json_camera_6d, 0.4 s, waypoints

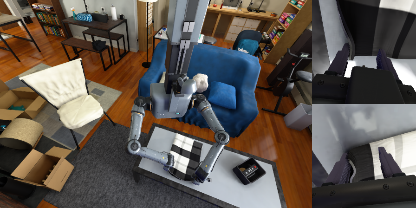R 101 566 1226, 2 55 84, 40 -77 50, 59. L 338 651 1166, 1 55 83, 40 -77 50, 58. Base. Camera 1310, 5 -67 -74
{"right": {"position": [0.101, 0.566, 1.226], "rotation": [-0.916, -0.326, 0.232, 0.400, -0.771, 0.496], "gripper": 0.059}, "left": {"position": [0.338, 0.651, 1.166], "rotation": [-0.916, -0.327, 0.231, 0.400, -0.768, 0.501], "gripper": 0.058}, "base": [0.000, 0.000, 0.000]}

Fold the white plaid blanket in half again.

{"right": {"position": [0.101, 0.566, 1.226], "rotation": [-0.917, -0.325, 0.232, 0.399, -0.771, 0.496], "gripper": 0.019}, "left": {"position": [0.338, 0.651, 1.166], "rotation": [-0.916, -0.327, 0.232, 0.400, -0.768, 0.500], "gripper": 0.019}, "base": [0.000, 0.000, 0.000]}
